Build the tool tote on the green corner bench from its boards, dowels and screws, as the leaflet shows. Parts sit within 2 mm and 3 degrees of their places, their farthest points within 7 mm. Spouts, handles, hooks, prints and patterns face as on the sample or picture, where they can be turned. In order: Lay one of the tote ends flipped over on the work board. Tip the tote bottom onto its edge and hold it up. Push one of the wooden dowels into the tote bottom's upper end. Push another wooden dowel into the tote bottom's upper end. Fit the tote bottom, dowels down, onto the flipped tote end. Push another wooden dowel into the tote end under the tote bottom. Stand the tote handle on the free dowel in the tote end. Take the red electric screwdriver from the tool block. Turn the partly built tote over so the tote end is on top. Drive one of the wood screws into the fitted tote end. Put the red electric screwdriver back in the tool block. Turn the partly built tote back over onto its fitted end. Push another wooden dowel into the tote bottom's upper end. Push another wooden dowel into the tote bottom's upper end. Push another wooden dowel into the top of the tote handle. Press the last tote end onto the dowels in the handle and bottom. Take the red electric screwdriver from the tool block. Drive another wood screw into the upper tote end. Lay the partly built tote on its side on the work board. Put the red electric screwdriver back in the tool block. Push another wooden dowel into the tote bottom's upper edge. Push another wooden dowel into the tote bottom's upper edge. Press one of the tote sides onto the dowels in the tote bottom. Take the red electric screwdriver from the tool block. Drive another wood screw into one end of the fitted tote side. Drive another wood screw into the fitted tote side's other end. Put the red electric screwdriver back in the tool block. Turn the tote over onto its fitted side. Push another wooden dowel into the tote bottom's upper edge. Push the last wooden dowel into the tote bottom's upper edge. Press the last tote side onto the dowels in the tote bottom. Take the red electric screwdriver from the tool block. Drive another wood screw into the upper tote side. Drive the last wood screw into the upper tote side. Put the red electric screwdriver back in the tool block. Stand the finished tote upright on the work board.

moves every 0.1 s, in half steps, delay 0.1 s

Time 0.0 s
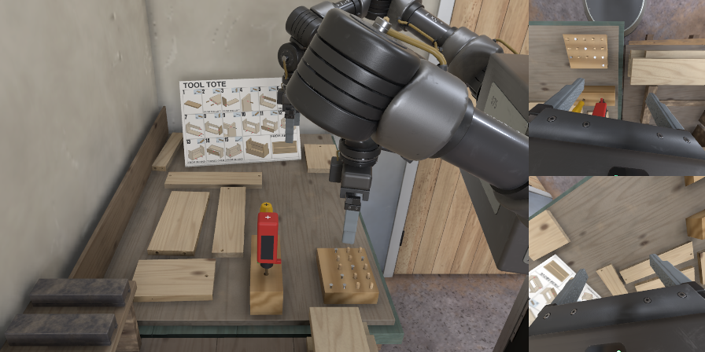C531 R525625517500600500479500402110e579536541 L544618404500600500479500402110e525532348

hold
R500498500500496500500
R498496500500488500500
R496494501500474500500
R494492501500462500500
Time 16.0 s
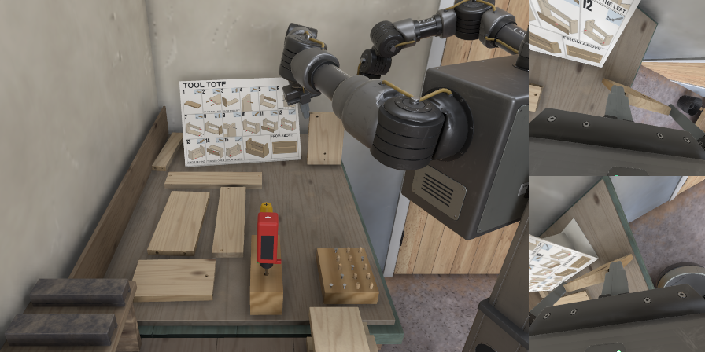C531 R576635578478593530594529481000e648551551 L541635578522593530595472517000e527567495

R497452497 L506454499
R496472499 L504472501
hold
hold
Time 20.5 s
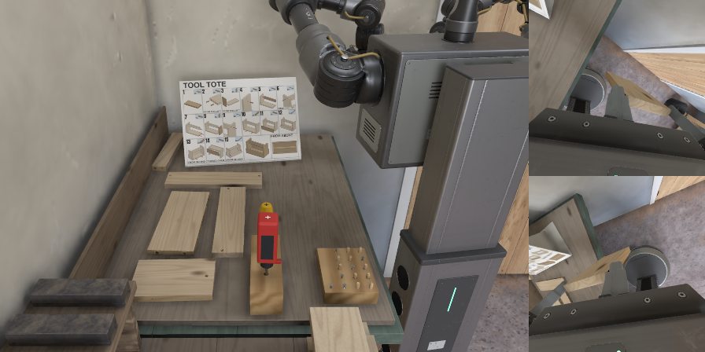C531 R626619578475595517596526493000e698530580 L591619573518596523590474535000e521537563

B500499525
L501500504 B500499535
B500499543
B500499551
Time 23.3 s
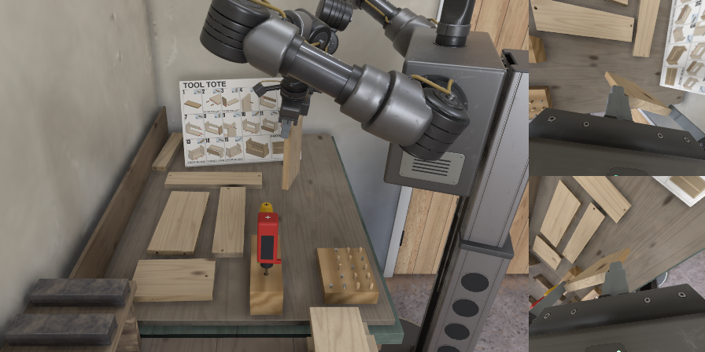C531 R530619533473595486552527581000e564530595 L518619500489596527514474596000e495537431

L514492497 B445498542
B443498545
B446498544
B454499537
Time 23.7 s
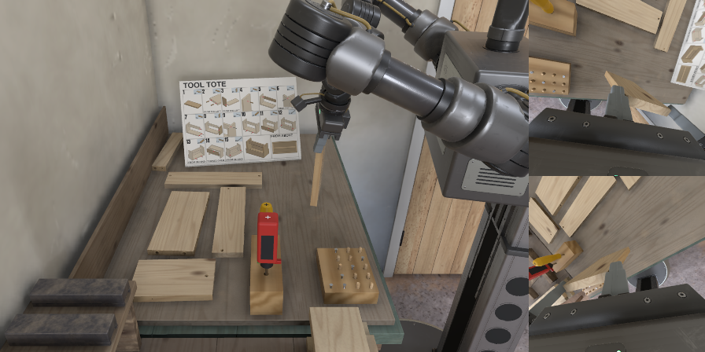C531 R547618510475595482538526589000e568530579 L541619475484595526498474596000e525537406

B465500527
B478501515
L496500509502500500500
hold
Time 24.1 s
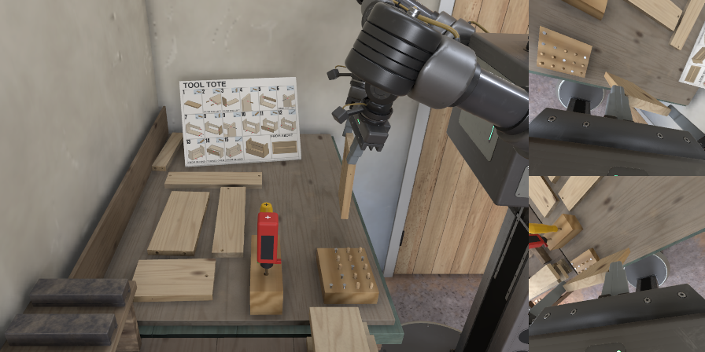C531 R560618498477595480529526592000e573530569 L557618463481595524489474596000e548537393

hold
hold
hold
L508496500
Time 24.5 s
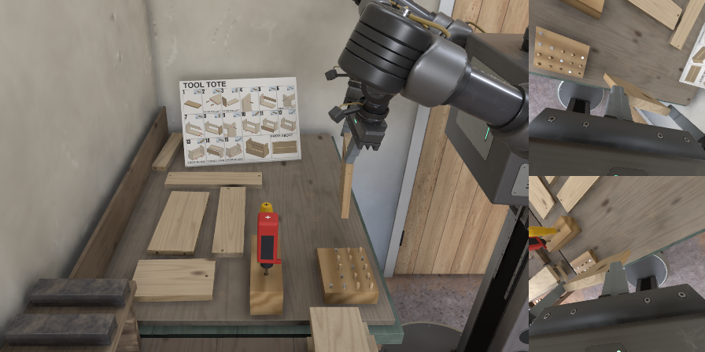C531 R558619500477595480530527592000e574530570 L555619465482595524489474596000e547536394

hold
hold
hold
hold
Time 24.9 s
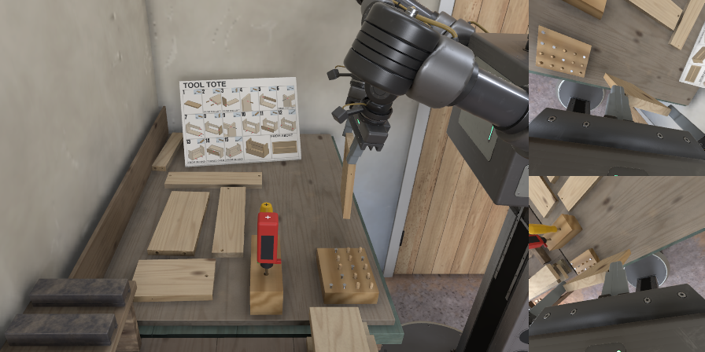C531 R559619499477595480529526592000e574530569 L556619464481595524489474596000e547536393

hold
R506504499498494500500 L512506506502494502500 B500500500
R505516505498488500500 L521516512502486500500
R507530511498478500500 L537530520502476500500e506484562
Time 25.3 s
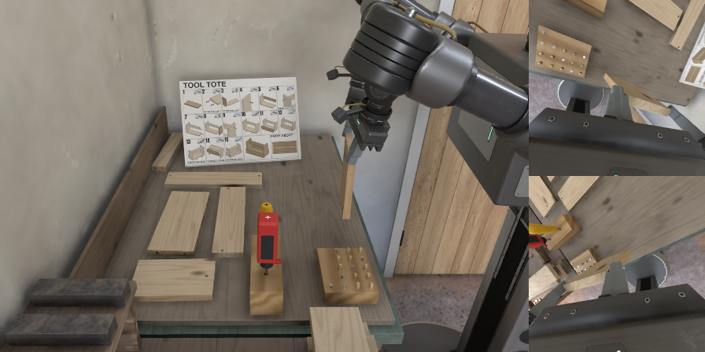C531 R559619499477595480529526592000e574530570 L556619464481595524488474596000e547537394

R509542514498468500500 L548540524502468500500e514476589
R513548513498462500500 L557548526502464502500e517486611
R515550511498462500500 L558550528502462502500
R510546508498470500500 L546548522502470502500
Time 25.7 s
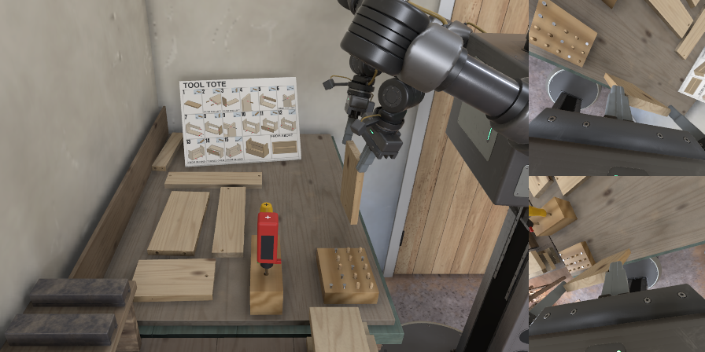C531 R561627502482595476509526596000e572539576 L565627467477595519469474591000e549534410

R507544503498478498500 L531544518502478500500
R503542497498488498500 L514542509
R498540492 L498538502
R477526487 L474526494
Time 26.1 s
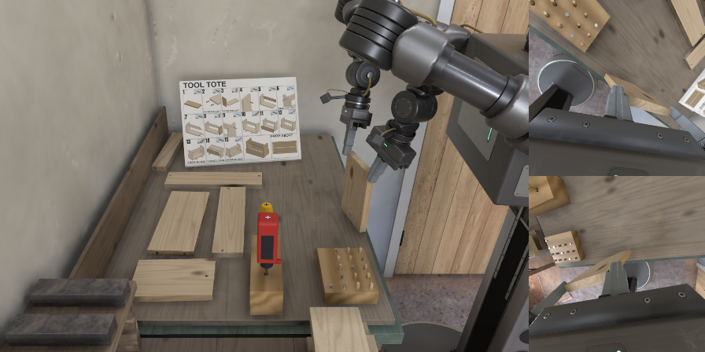C531 R562635504486595473495526596000e571549580 L572636470474595515455474585000e551538427

R455510481 L452510488
R439510473e483510477 L434510482
R427516469e479510472 L423516476
R417528469 L414528474
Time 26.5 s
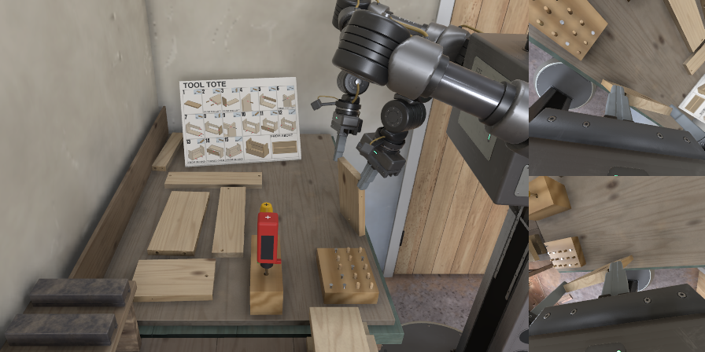C531 R554639502486595473494527596000e569553578 L564640468474595516455474585000e547544419

R413540468 L408538474
R413554468 L408550476e481554433
R416562472 L413560477502498502500e482566438
R426570474 L421572479e485580444
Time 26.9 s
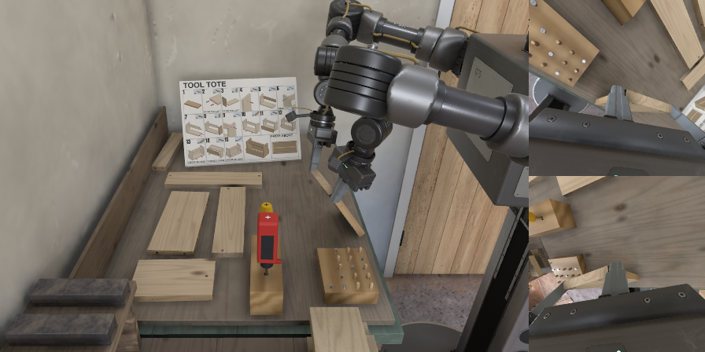C531 R536647496487595473494527596000e563559570 L547647463474595516454474585000e542553404

R433580476 L430582481
R446586479 L443586484
R457588483 L455586490
R473580488 L470578494
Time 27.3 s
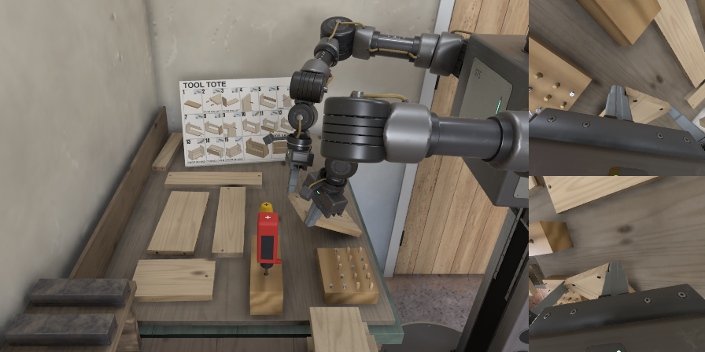C531 R522663492487595473494527596000e558571561 L533663459474595516454473585000e539569395

R483566489 L481566496500500502500
R490552492 L489552498
R494544493 L492544500
R499526496 L496526501
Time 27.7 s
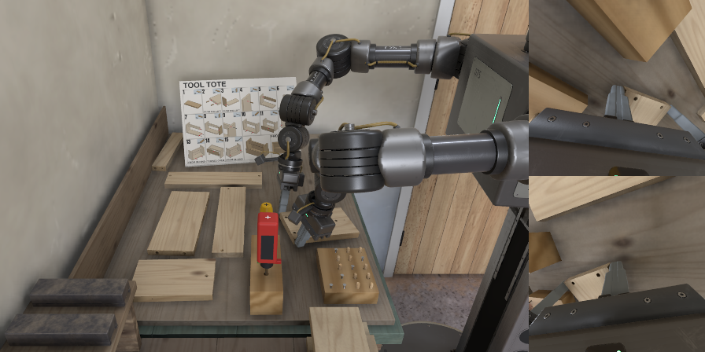C531 R518677491487595473494527596000e556582556 L528678457474595516454473585000e539581393

R501508496
R501500496
hold
hold
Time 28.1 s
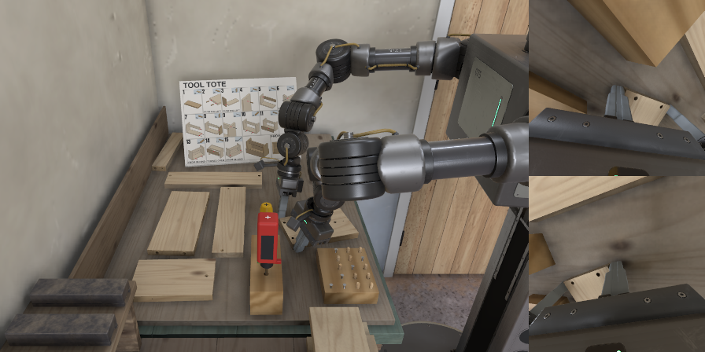C531 R517681491486595473494527596000e556584556 L527681457473595516454473585000e540583393

R499496504e501490504 L503498493
R497488513 L505490487
R496464517 L506464482500502500500
R498436517502500500500 L506434482498506498500e498442482
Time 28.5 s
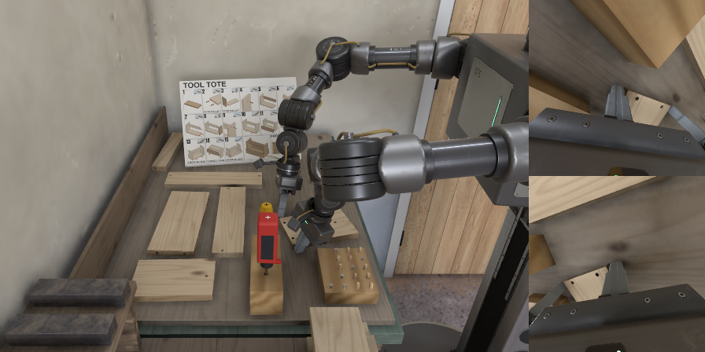C531 R517680492486595472494527596000e556583556 L527680456473595516454473585000e540583392

R497412523506502499500 L507412476493514497500e500420482
R497402533509502496500 L511402467488522494500e505410476
R496396538511502493500 L510398461488528492500e511408467
R495398540513504493500 L511398459486530491500
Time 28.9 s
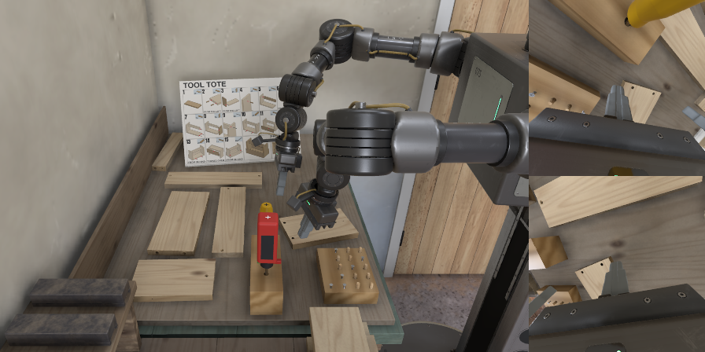C531 R516661498488596476495523597000e557571560 L529662450477596514464478590000e540569387

R495398542513504493500 L511398459486530491500
R495398542513504493500 L512398460486530491500
R495398542513504493500 L510396461488530490500
R497398540513502493500 L510398461490532490500e534418470
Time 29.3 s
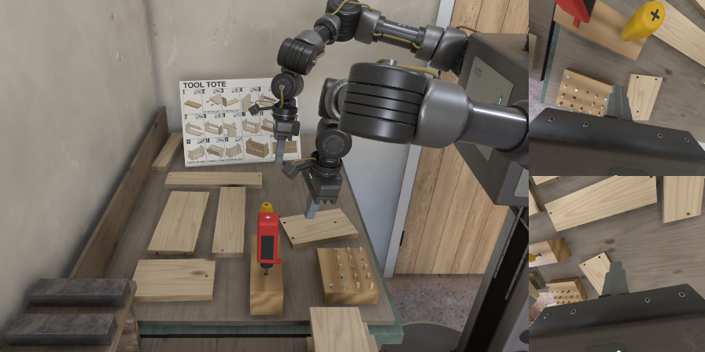C531 R515641507491598485499515599000e560555561 L531641442485598509482488598000e544551381

R497396540513502493500 L511396459489532488500
R497398540513504493500e521422477 L511398459489530488500
R495398542513504493500e526412468 L510398461490530490500e545420482
R495404540513504493500e526418461 L510402463490530490500e549416491
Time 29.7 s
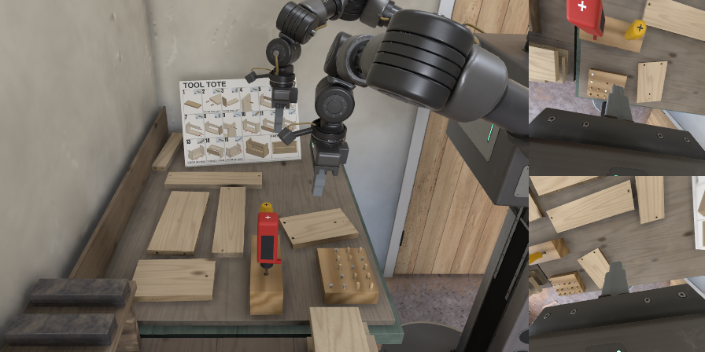C531 R514620515496600494502506600000e564540559 L533621434494600504503496600000e551535375

R497420531509502494500e523434464 L509420469492524492500e542432495
R499444523507502496500e520450469 L505442478494516493500e530458497
R497470513e512470481 L501472487497508497500
hold
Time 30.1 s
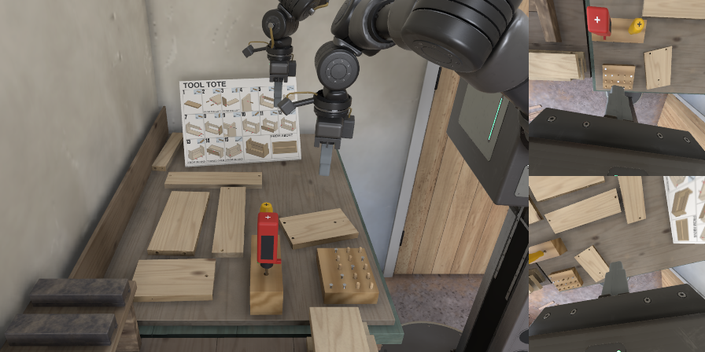C531 R514605521499600500503500600000e568526552 L535606428499600500518500598000e559522373

hold
hold
hold
L502498500 B504500501
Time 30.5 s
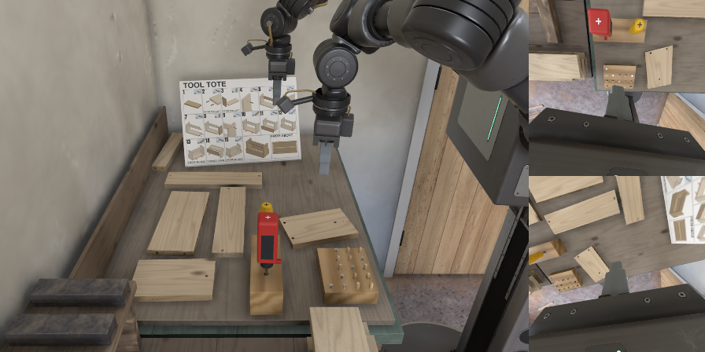C531 R513605521499600500503500600000e569525551 L535606428499600500519500598000e560521373

R502500500 B515500503
B530500506
B543500509
B551500511
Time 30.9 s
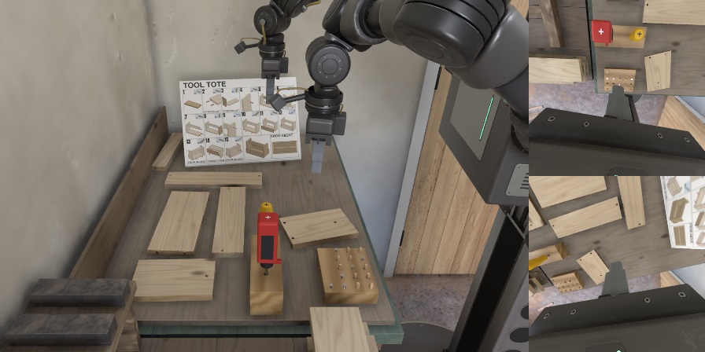C531 R509604520498600500503500600000e562525551 L531604427498600500518500598000e554521372

B553501511
B548501510
B539500507
B526500504
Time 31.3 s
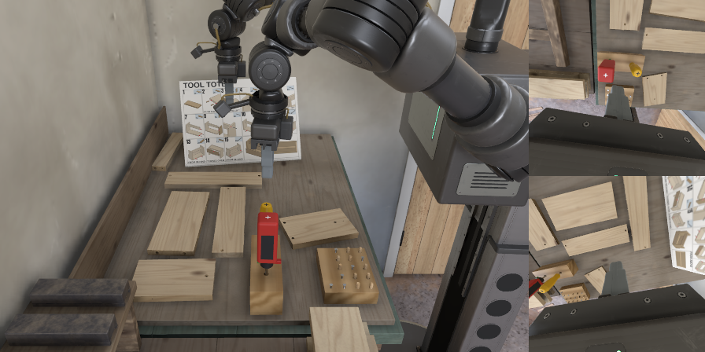C531 R479606517500600500499500600000e537525549 L504606425500600500514500599000e535521371

B510500503
hold
hold
hold
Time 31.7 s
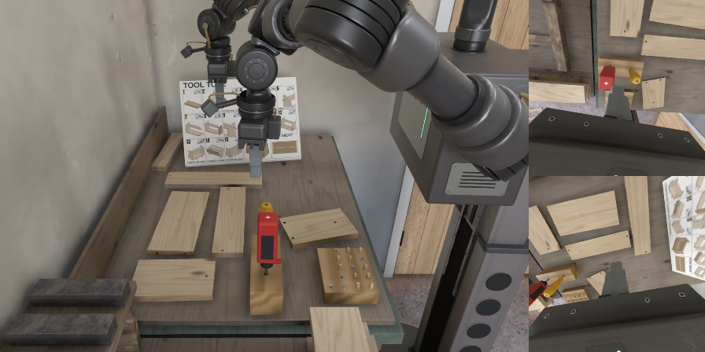C531 R476605516499600500498500600000e529525549 L501605424499600500514500599000e529521370

hold
hold
hold
hold
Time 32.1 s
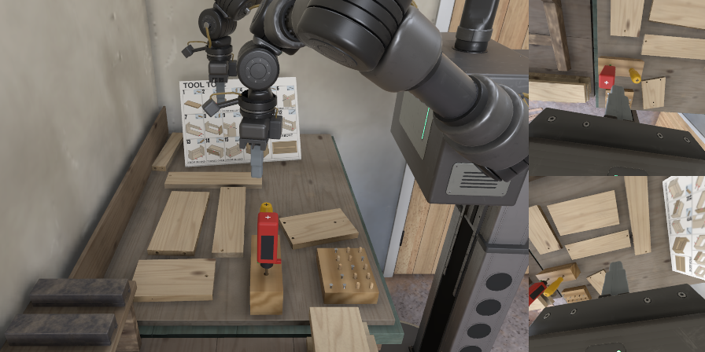C531 R475605516499600500498500600000e530525549 L501606424499600500514500599000e529521370

hold
hold
hold
R489518505497502505500 L483516506503498503500
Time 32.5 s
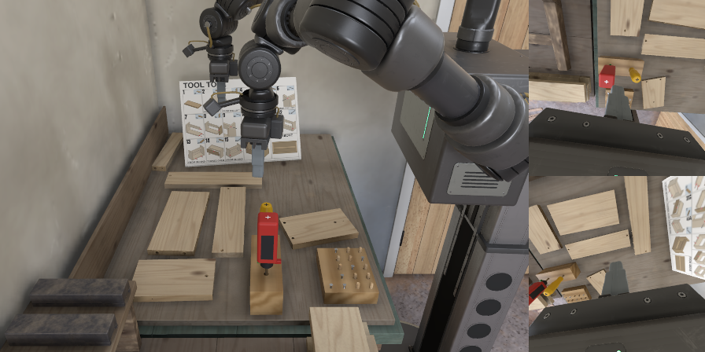C531 R476605516499600500498500600000e529525549 L502605424499600500514500599000e529521370

R479538509494504510500 L466532512506496507500
R464564514491508514500 L443554521508492510500
R453582517488510519500 L425570529512490516500
R445594521486512522500 L415580531512488518500
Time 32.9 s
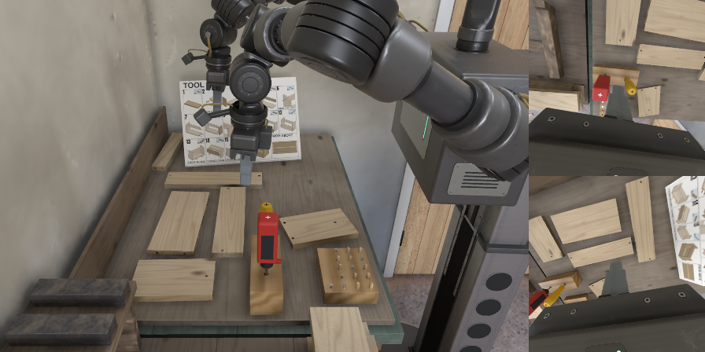C531 R472612517493600497501503600000e528530554 L496611427495600503511497599000e526526371

R445596521486512522500 L413582532513488520500
R445594521487512523500 L415580531515488519500
R447594520487512523500 L416580529515488519500e469566515
R447594520485512524500 L414580530515488519500
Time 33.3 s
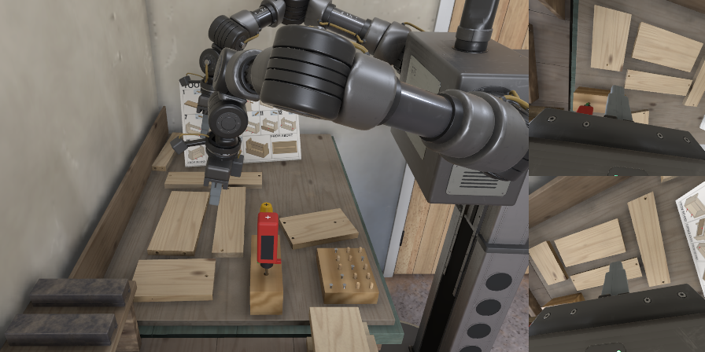C531 R460633522476596488509514599000e525544564 L476630434481597512503488599000e518540374

R445594521485512524500 L414580530513488520500
R444594523485512526500e496582528 L412580530513488520500
R445594521487510523500 L412578530515488521500
R448592514488510521500 L414580530515488521500
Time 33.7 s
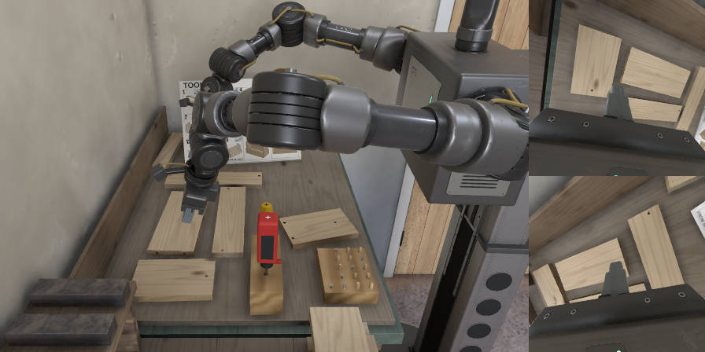C531 R449652526460590482514526596000e523561570 L459646440468593518496479598000e512554379

R450590507491508516500 L416580529515488519500
R459572499496504511500 L419580531512490518500
R472552494 L426582527509492514500
R484526493498500502500 L446572522507496511500
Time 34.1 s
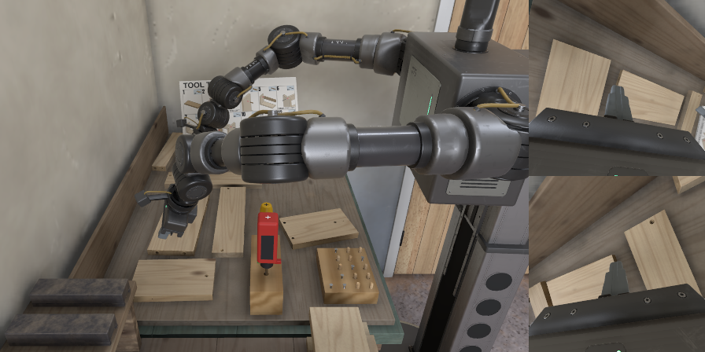C531 R440669528451585479516531594000e522577569 L442662446456586524492470595000e508571385

R495510497 L467552516
L486526509
hold
hold
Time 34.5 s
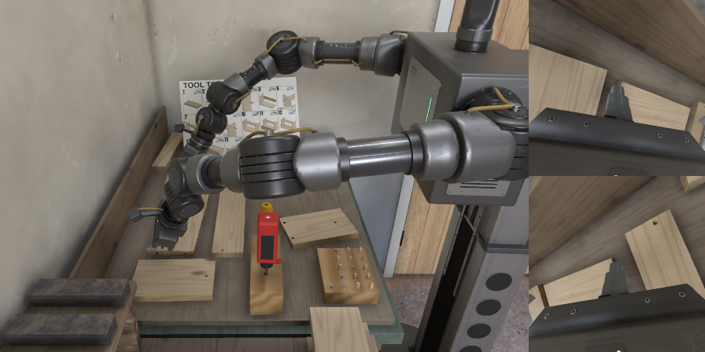C531 R439671527451585479515532593000e521581567 L436672448453585525492468594000e508583393

L500500500
hold
R498508498 L494510501
R491524496500498500500 L488524503500500498500
R484538493 L482538504
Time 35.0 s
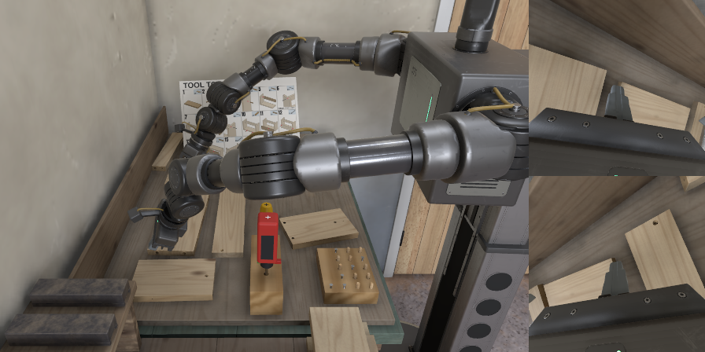C531 R438672527451585479515532593000e521581566 L436672448452584525492468594000e508583393

R480542494 L480540502
R484534493 L485534505
R490518490502500500500 L492518510
R496506491 L498506511
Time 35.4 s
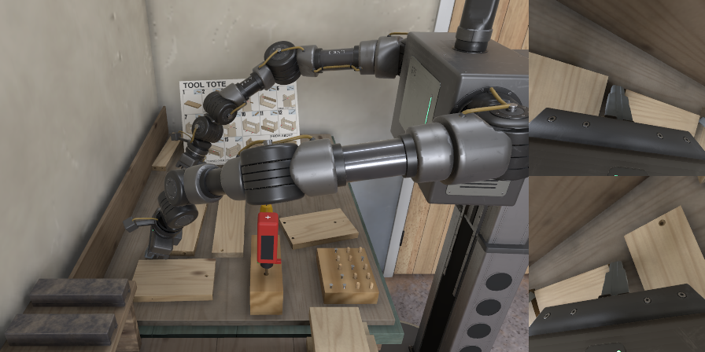C531 R435679526451585478514532594000e519588561 L432680449453585525492468594000e509590399

R501500494500500500500
hold
hold
R503486495 L503484503
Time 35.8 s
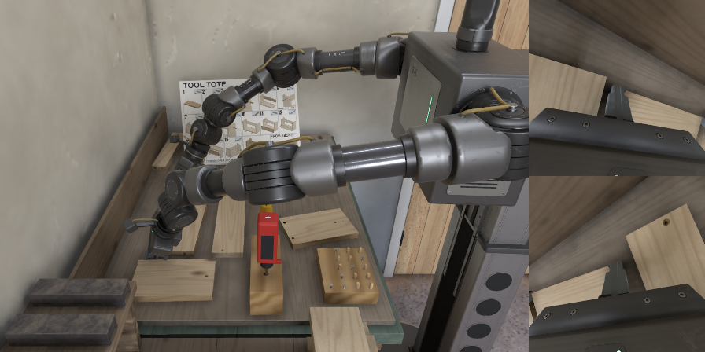C531 R434680525452585479515531594000e519589559 L432681450453585524492468595000e509591401

R507470494 L507468505e495470487
R515446495 L515444503e494446473
R527432494 L529432502
R544422494e513430548 L544422502
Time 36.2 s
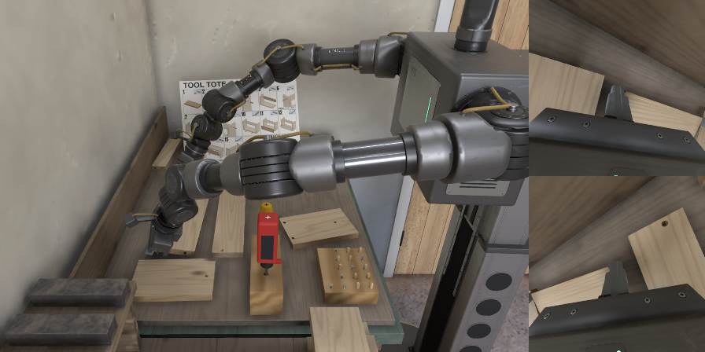C531 R436675525452585479515531594000e519584562 L433676450453585524492469595000e508586399

R558426495 L556426504502500500500
R570436494 L570436503
R578448493 L580448502
R580462492 L580462502
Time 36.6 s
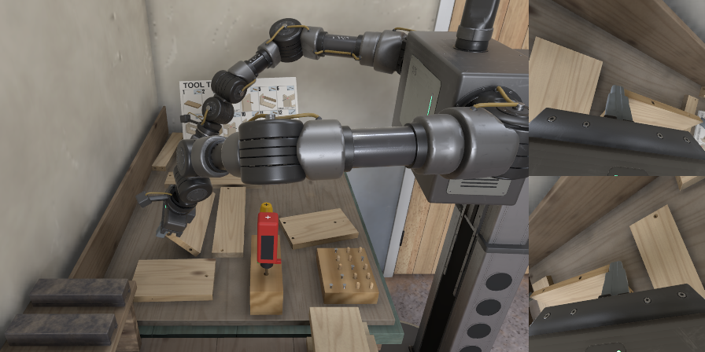C531 R446661525451585480515531594000e523571572 L443662450453585524491468594000e508573388

R574476494 L574476502
R560492495 L560492503
R542502495 L544502502
R521506495e503494503 L524506505
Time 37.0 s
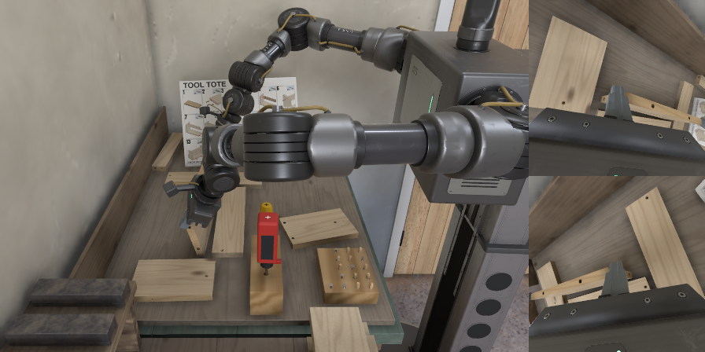C531 R461656524451585479515531594000e529567581 L457656449452585524491468594000e509568381

Re500496498 L509508504e500494502
Le499494506
hold
hold
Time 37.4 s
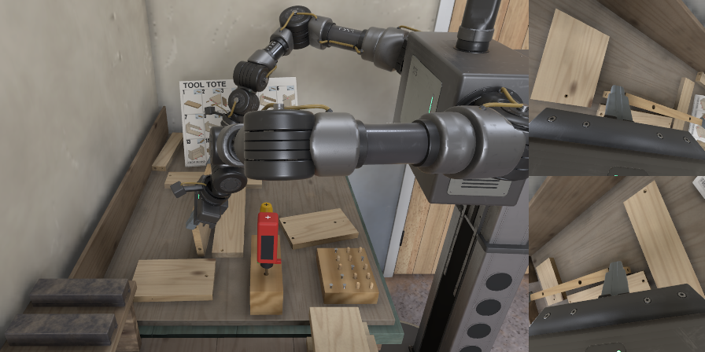C531 R463656524451585479515531594000e529566582 L460656449453585524491468594000e510567380

R501502504 L502502498
R500496510 L502496489
R501474512 L501474487
R502450508 L500448490
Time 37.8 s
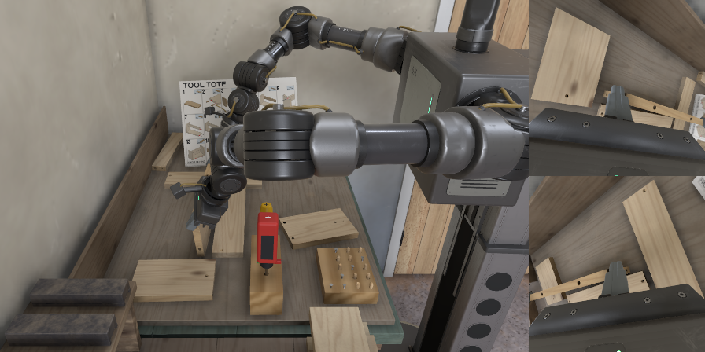C531 R463656525452585479515532594000e530566583 L460656449453585524491468594000e510567380

R503442505 L501442496
R503452503 L501452496
R500474502 L500474498
hold
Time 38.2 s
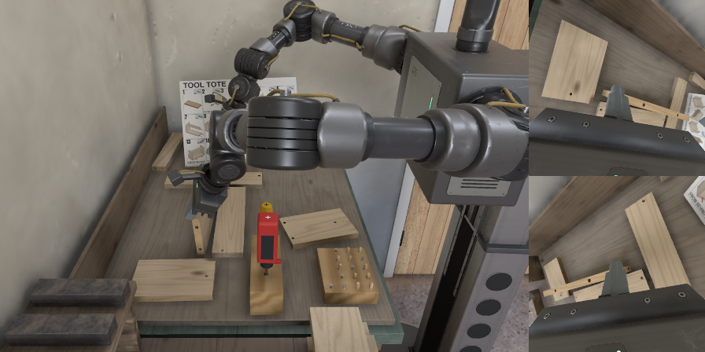C531 R464646526451585479514532594000e532560585 L461646447453585525492468594000e511560377

L500502500
hold
hold
hold
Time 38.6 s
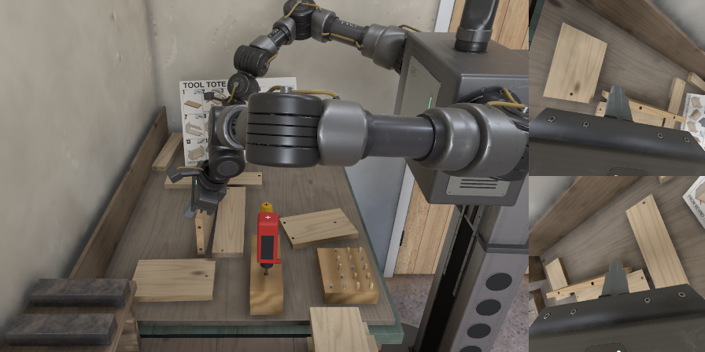C531 R463645526452585479515532594000e532559585 L460645447453585525491468594000e511559377

R501500496504494499540 L506486482497502495522
R499500488508486498540 L512470462493504489500
R499500478514476497540 L518448436488508482500
R501500467520466498540e475476454 L525436421485510477500
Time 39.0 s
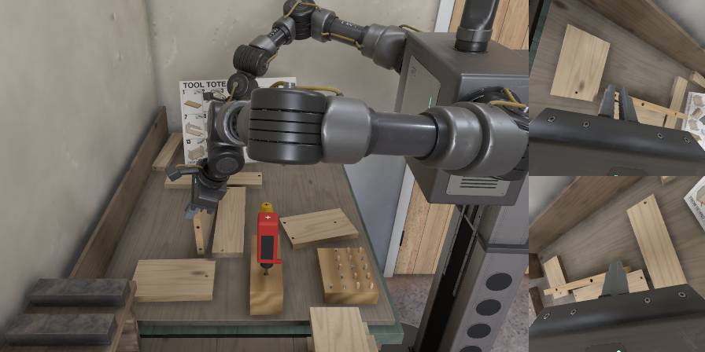C531 R463645526453586479511529595000e532559584 L461642444456587523492470595016e512557375

R503500458528456496531 L528426408482510473500
R502500452532448495500 L530424405481510471500
R501500451533442493500 L530424405481510471500e534432480
R501500449531440491500 L528424406483510471500e532434489
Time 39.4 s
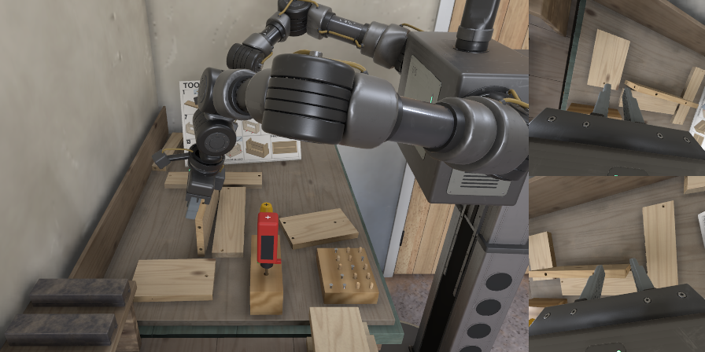C531 R463645518461590482483512598046e526554572 L467629426473595515494483598022e518544367

R503500448529438491500 L528424408483510471500
R502498446526436490500e475490417 L529424411482510473500
R503500448526436490500e478500419 L525438427485510479500
R503500448524436488500 L517454447488506484500
